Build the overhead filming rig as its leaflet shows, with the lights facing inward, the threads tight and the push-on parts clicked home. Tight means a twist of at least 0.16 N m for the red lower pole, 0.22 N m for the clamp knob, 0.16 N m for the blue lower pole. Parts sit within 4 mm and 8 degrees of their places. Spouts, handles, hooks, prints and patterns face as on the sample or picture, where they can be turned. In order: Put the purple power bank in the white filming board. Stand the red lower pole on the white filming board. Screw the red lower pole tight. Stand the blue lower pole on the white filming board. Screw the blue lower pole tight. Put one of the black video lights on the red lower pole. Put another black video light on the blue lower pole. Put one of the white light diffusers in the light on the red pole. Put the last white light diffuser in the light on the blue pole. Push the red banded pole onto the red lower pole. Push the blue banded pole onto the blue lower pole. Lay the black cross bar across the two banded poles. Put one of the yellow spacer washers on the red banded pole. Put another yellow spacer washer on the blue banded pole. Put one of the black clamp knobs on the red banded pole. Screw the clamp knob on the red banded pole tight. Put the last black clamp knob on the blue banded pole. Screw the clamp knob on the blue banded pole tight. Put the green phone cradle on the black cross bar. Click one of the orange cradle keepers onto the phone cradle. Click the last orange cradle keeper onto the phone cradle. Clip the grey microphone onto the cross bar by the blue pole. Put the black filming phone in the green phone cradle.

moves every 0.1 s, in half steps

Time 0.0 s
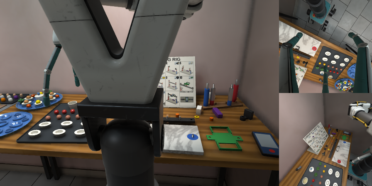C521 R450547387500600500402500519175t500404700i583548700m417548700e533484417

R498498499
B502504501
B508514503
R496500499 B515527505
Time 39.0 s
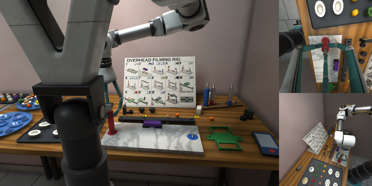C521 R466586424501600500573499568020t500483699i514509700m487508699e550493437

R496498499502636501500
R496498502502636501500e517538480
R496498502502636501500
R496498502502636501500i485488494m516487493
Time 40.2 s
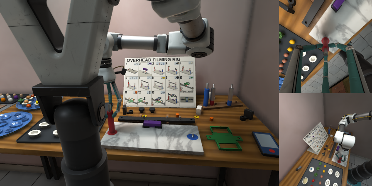C521 R466586424500600500493500400020t500483699i514509700m487509699e554516426

R499498502501636498500
R499498502503636500500
R499498502503634500500
R499498502503632500500
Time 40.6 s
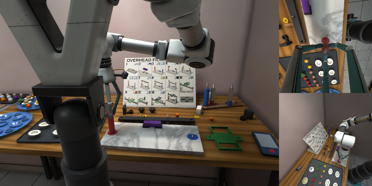C521 R465586424500600500424500435020t500483699i515509700m487509699e553525420

R499498502502618501500
R500498500502596501500m515485492
R500498500500562500500
hold
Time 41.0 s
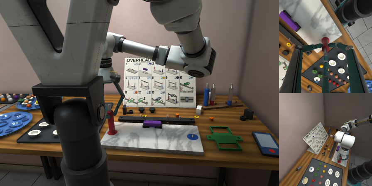C521 R465586424500600500402500481020t500483699i515508700m488509699e552532415

hold
R498498499501502498500
hold
hold
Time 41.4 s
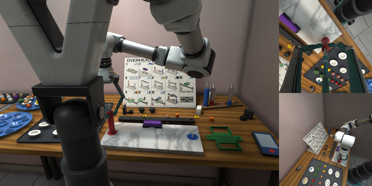C521 R465586424500600500401500484020t500483699i515508700m488509699e551533415

Rt500514496m514484493
R498498499500496500500t500507498i492494497m507492497
R498498499500490500500t500501500i500500501m501500500e506488505
R500498500501472498500t500499500i501500500m499501500
R498498499501444498500t500499500i501500500m499501500
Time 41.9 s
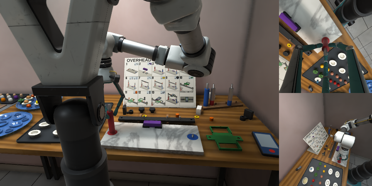C521 R466586424500600500402500479023t500481699i516510701m486510699e552532415

R498500499500414500500t500498499i502500499m499500499
R498498499500388500500t500497499i502500499m498501499
R498498499500372500500t500496500i505502499m495502500
R497498498500364500500i503502500m495502501
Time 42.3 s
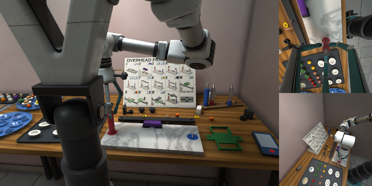C521 R466586424500600501431501428030t500478699i520511700m484511699e553525420

R497498498498362499500
R498498499498362499500
R498498499498362499500i499500500m499500500e506442532
R498498499500360500500
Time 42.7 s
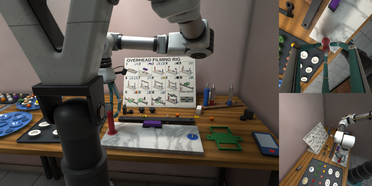C521 R466586424500600500505500400034t500477699i521512700m480512700e554516426

R497498498500360500500
R498498496500360500500
R497498498498360499500
R498498499498360499500
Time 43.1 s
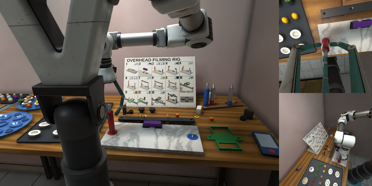C521 R466586424500600501577500436034t500477699i521512700m480512700e553507430

R498498499498362499500
R498498499500362500500
R498498499500362500500e496448519
R498498499500360500500
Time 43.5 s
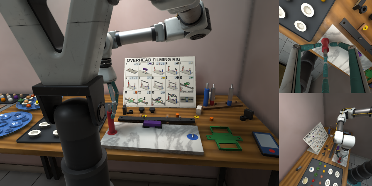C521 R466586424500600500599500512034t500477699i521512700m480512700e552500434

R498498499498360499500
R497498498498360499500
R498498499498360499500
R497498498500362500500
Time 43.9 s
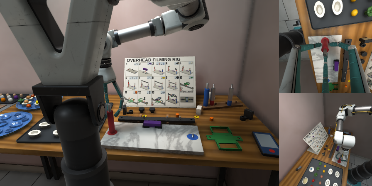C521 R466586424501600500559499581034t500477699i521512700m480512700e550492438

R498498499500362500500
R498498499500360500500
R498500499498360499500
R497498498498360499500e486454512
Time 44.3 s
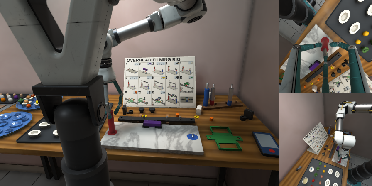C521 R466586424500600501481499598034t500477699i521512700m480512700e548485440

R498498499498362499500
R497498498498360499500
R497498498500370500500
R498498499500388500500
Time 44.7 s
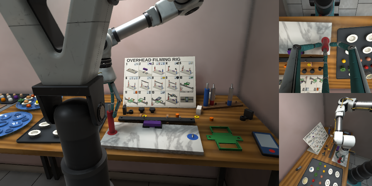C521 R465586424500600500416500554034t500477699i521512700m480512700e544478442

R500498497500418500500
R498498499500454500500
hold
hold
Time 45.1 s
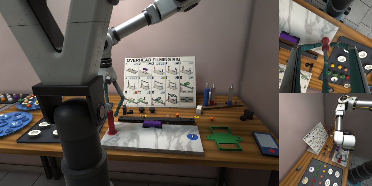C521 R466586424500600500402500521034t500477699i521512700m480512700e544475442

hold
hold
R497498498501502498500t500504501i495497500m504497500
R497498498501504498500
R497498498500506500500t500505500i495497500m504497500
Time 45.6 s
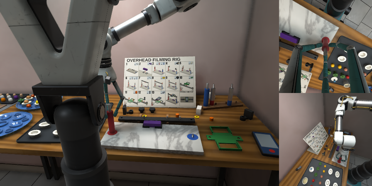C521 R466586424500600501402500521027t500480700i517510700m483510700e543475442

R498500499500512500500t500506500i495497500m505498500
R498500499500524500500t500501500i499499500m505498500
R498500499500538500500m505498500
R497500498500562500500t500506498i492496497m504497498
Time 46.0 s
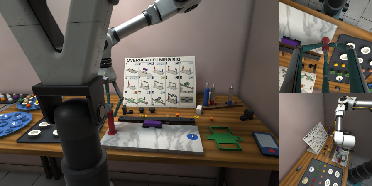C521 R466586424500600500407500537023t500481700i517509700m487509700e544476442

R497500498500586500500t500512496i485493495m508493496
R497498498500608500500t500513496i484492494m510492495
R497498498500622500500i486492495
R497498498502630501500e518530489
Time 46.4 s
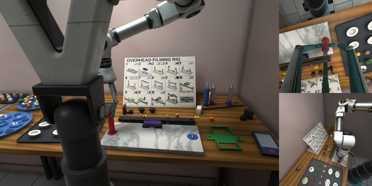C521 R466586424500600500447500585021t500482700i515509700m487508699e546481441

R497498498502634501500t500514496i485491495m513491495
R496498499502634501500t500515495i484490494m515490494
R496498499500634500500t500516495i482488493m516489493
R496498499500636500500m517489493
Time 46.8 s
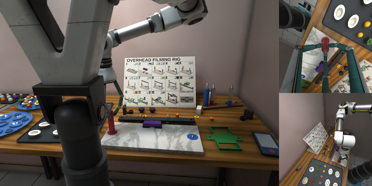C521 R466586424500600500522500598020t500482699i514509700m487508699e549487439

R496498499500636500500
R496498499503636500500
R496498499503634500500
R494498501503634500500
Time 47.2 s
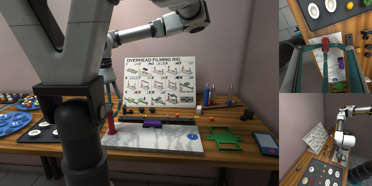C521 R466586424501600500580500560020t500483699i514509700m486508699e551495436

R496498502502636501500e517538480
R496498502502636501500
R496498502502636501500
R496498502502636501500
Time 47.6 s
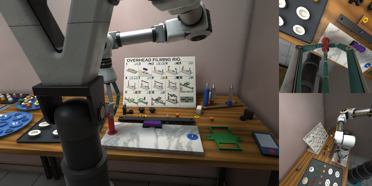C521 R466586423500600500599500485020t500483699i514509700m486508699e553502433

R496498502503636500500i483487493m517487493
R496498502501634498500
R498498503501634498500
R498498503502636501500
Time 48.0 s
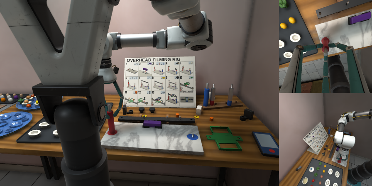C521 R466586424500600500551500414020t500483699i514510700m486509699e553510429

R499498502502636501500e509542472
R499498502503636500500
R499498502501634498500
R499498502501634498500i483486492
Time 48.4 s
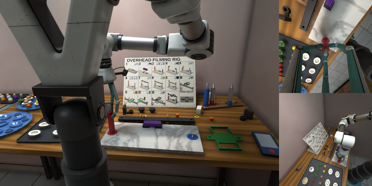C521 R465586424500600500474500403020t500483699i514510700m487508699e554518425

R499498502502636501500
R499498502503636500500
R500498500503632500500
R498498499501618498500
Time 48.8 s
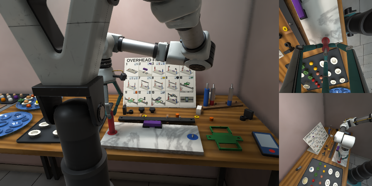C521 R465586424500600500413500450020t500483699i515509700m487508699e553527419

R498498499500596500500e497532473
R498498499500562500500t500513496i484487494m513487494
Rt500511497i487490495m510490495
hold
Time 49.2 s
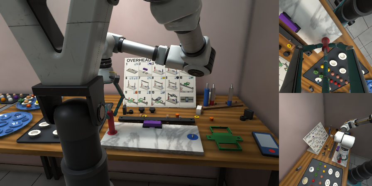C521 R466586424500600500401500483021t500483700i515509700m487508699e552532415

hold
hold
R498498499500494500500t500509497i490492496m507492496
R498498499500484500500t500503499i497497499m503497499
R498498499500460500500t500499500i501500500m500501500
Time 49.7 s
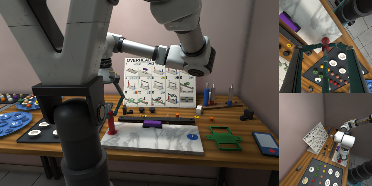C521 R465586424500600500402500480022t500482700i516509700m487508699e552531416

R498498499501432498500t500499500i501500500m499501500
R498498499501402498500t500498500i502500500m499501500
R498498499500380500500t500497500i502500500m498501500
R498498499498366499500t500495500i505502500m495503500
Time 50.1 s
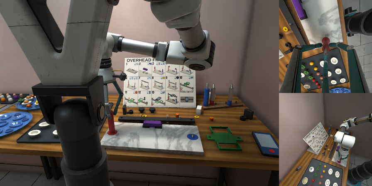C521 R466586424500600501424501435027t500480700i518511700m485509699e553526420

R498498499498362499500i503502499
R497498498498360499500
R497498498500360500500e507442530
R497498498500360500500m499500500
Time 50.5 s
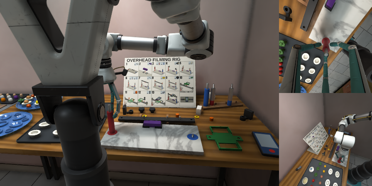C521 R466586424501600500495501400035t500476700i521513699m480512700e554517425

R498498499500362500500i500499500
R498498499498362499500
R497498498498362499500
R497498498498360499500
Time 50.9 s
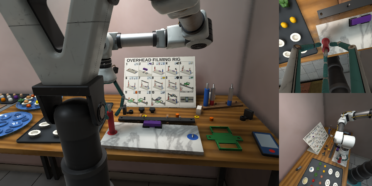C521 R466586424500600501569500428035t500476700i521512699m479512700e553508430

R500498497498360499500
R498498499500360500500
R498498499500360500500e499448519
R498498499500360500500
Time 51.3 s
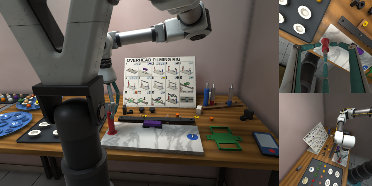C521 R466586424500600501600500492035t500476700i521512699m479512700e552500434

R498498499498362499500
R497498498498362499500
R497500498498360499500
R498500499498360499500
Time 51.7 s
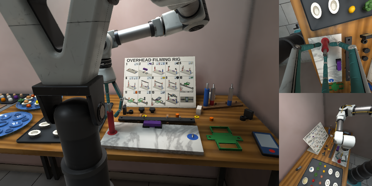C521 R465586424500600500567499575035t500476700i521512699m479512700e550492437

R498498499498360499500
R498498499500360500500
R498498499500360500500e489454512
R498498499500362500500
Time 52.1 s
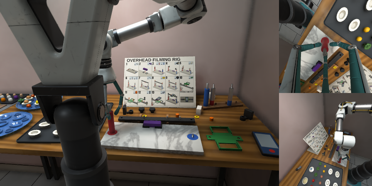C521 R466586424500600501490499600035t500476700i521512699m479512700e548485440

R497498498498362499500
R497498498498360499500
R498498499498364499500
R498498499500378500500
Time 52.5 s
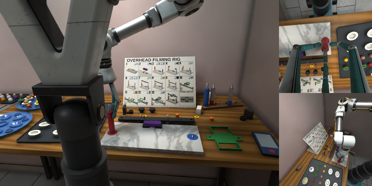C521 R466586424500600500421500561035t500476700i521512699m479512700e545478442

R500498497500400500500
R497498498500436500500
hold
hold
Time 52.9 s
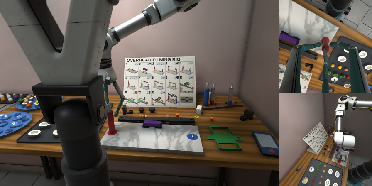C521 R465586424500600500402500521035t500476700i521512699m479512700e543475442

R498498499
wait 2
R498498499501502498500t500506500i496498500m504497500
R498498499501504498500
R498498499500506500500t500506500i496498500m504498500
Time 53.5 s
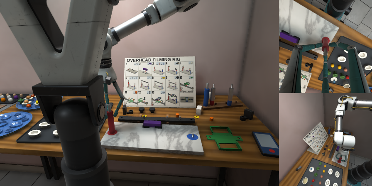C521 R466586424500600500402500521027t500481700i518510699m482510700e543475443

R497498498500512500500t500502500i496498500m505498500
R497498498500522500500t500501500i495498500m504498500
R497500498500538500500i500501500m504497500
R497500498500562500500t500505499i496498499m503498499
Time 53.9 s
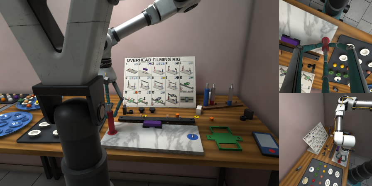C521 R466586424500600500404500529023t500481700i517509700m486508700e543476442

R498500499500586500500t500510497i489494496m509495496e515518494
R497498498500608500500t500512496i486492495m511493495
R497498498502622501500t500513496i485491495m513492495
R497498498502630501500t500511496i487493495m510493496
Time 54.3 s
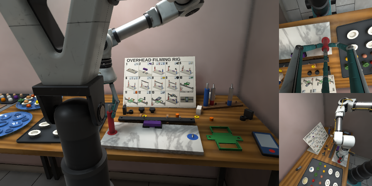C521 R466586424500600500438500579021t500482700i515509700m487508699e545480441

R497498498502634501500t500513496i486492495m513492495
R496498499500636500500t500514495i485491494m514491494
R496498499500636500500t500515495i483489493m516490493
R496498499502636501500
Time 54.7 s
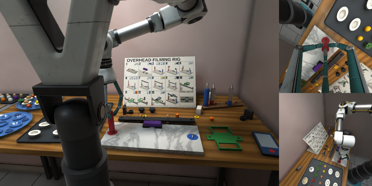C521 R466586424500600500502500600020t500483699i515509699m487508699e549487439

R496498499503636500500m517490493
R494498501503634500500i484489493e516538485
R494498501502634501500
R496498502502636501500
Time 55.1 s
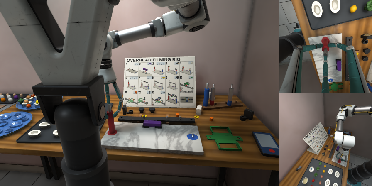C521 R466586423501600500579500561020t500483699i515509699m487508699e551494436

R496498502502636501500
R495498504503636500500
R495498504503636500500e511538481
R495498504503636500500
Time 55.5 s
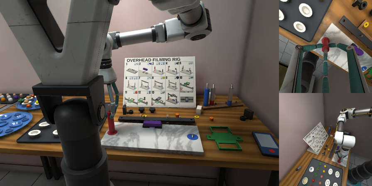C521 R466586423500600500600500496020t500483699i515509699m487508699e552502433

R498498503502636501500
R498498503502636501500i484487493
R498498503502636501500
R498498503501636498500
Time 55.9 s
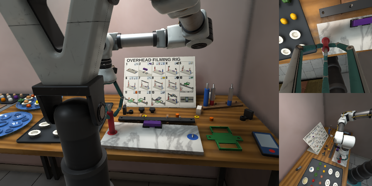C521 R465586423500600500559500419020t500484699i515509699m487508699e554510429

R499498502501636498500
R499498502501634498500e505542474
R499498502503634500500
R499498502503636500500
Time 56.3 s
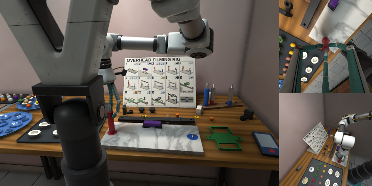C521 R465586424500600500484500401020t500484699i516509699m487509699e554518425

R500498500502636501500
R500498500500636500500t500511497i486489495m513490495
R500498500500632500500t500512496i484488493m515488493
R498498499501618498500t500509498i487491495m511491496
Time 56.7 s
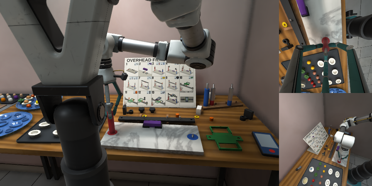C521 R465587424500600500418500443020t500484699i516509699m488509699e553527419

R498498499501596498500
R500498497501562498500m510491496
Rt500510497
hold
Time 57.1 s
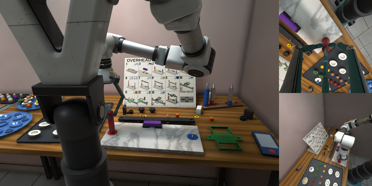C521 R466587424501600500402501483021t500483700i516509699m487508699e552532415

Rt500511496i485490494m512490494
Rt500512496i484489494m514489494
Rt500514495i482488492m516488493
R498498499500496500500t500507498i491494497m508494497
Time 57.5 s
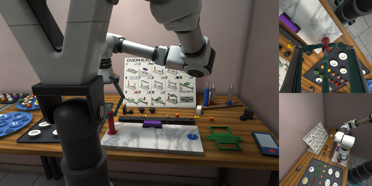C521 R466587424501600500401501484020t500483699i516509699m487508699e552532415

R498498499500492500500t500499500i500500501m500500501e508490506
R498498499500474500500i501500500m499500500
R498498499500446500500t500498500i501500500m499501500
R497498498500416500500t500498500i502500499m499501499
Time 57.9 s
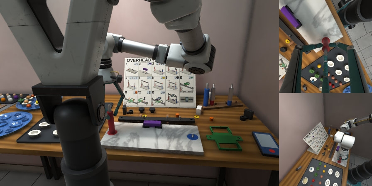C521 R466587424500600500407500464025t500481699i518511700m485509700e552530417

R497498498500390500500t500497500i502501500m498502500
R497498498500376500500t500496500i504502500m495503500
R498498499500368500500i502501500m495502500
R498498499498366499500t500498500
